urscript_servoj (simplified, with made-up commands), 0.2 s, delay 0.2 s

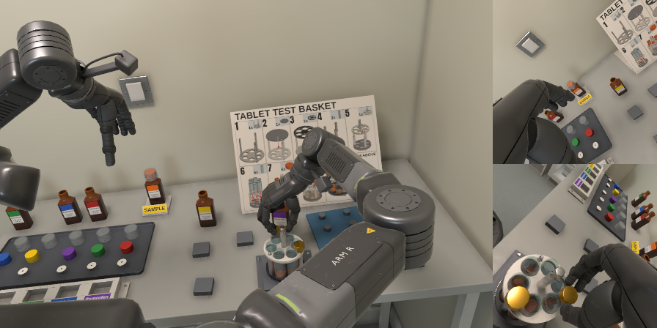R joints 91 50 -95 67 128 -78 -83, 521 -295 108, 0 0 -100, -6 100 0, 22, tips 15 28 124, 24 66 125, 6 65 124, -10 42 56, -22 42 51. L joints 112 11 -64 92 73 -113 74, 438 -12 406, 0 0 -100, -100 0 0, 96, tips 15 12 123, 21 -106 124, 4 -106 125, -13 -107 122, -28 -104 102. Torso joints 305. Base. Camera -198 -300 721, 85 8 -51, 2 -99 -11
right: servoj([1.5894, 0.8758, -1.6497, 1.1608, 2.2420, -1.3619, -1.4412])
right: rq_move(197)
right: set_thumb([0.015, 0.028, 0.124])
right: set_index([0.024, 0.066, 0.125])
right: set_middle([0.006, 0.065, 0.124])
right: set_ring([-0.010, 0.042, 0.056])
right: set_little([-0.022, 0.042, 0.051])
left: servoj([1.9543, 0.1990, -1.1088, 1.6135, 1.2752, -1.9660, 1.2918])
left: rq_move(0)
left: set_thumb([0.015, 0.012, 0.123])
left: set_index([0.021, -0.106, 0.124])
left: set_middle([0.004, -0.106, 0.125])
left: set_ring([-0.013, -0.107, 0.122])
left: set_little([-0.028, -0.104, 0.102])
set_torso([0.305])
set_base([0.000, 0.000, 0.0000])

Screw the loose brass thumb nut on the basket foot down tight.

right: servoj([1.5891, 0.6193, -1.6585, 0.8029, 2.1936, -1.8185, -2.0630])
right: rq_move(200)
right: set_thumb([0.014, 0.030, 0.124])
right: set_index([0.024, 0.065, 0.125])
right: set_middle([0.006, 0.064, 0.124])
right: set_little([-0.021, 0.042, 0.051])
left: servoj([1.9595, 0.1952, -1.1065, 1.6122, 1.2780, -1.9702, 1.2943])
set_torso([0.303])
set_base([0.000, 0.000, -0.0001])
